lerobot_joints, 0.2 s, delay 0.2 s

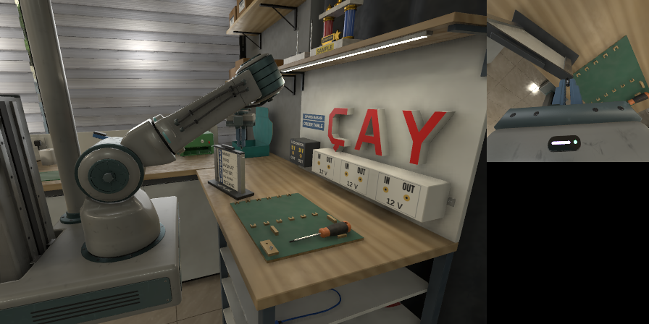R joints -4 62 85 87 -61 88 -150, 434 409 1113, 0 0 -100, 86 -52 0, 8. Torso joints 607. Base. Camera 193 -513 1285, 25 93 -25, 96 -27 -2
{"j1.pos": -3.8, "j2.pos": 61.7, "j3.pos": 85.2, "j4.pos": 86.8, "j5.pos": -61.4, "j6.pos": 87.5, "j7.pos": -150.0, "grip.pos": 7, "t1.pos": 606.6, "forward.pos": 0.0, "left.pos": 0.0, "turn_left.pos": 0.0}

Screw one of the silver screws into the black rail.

{"j1.pos": -3.8, "j2.pos": 62.2, "j3.pos": 84.6, "j4.pos": 87.7, "j5.pos": -61.9, "j6.pos": 86.4, "j7.pos": -149.5, "grip.pos": 0, "t1.pos": 606.6, "forward.pos": 0.2, "left.pos": 0.0, "turn_left.pos": 0.0}
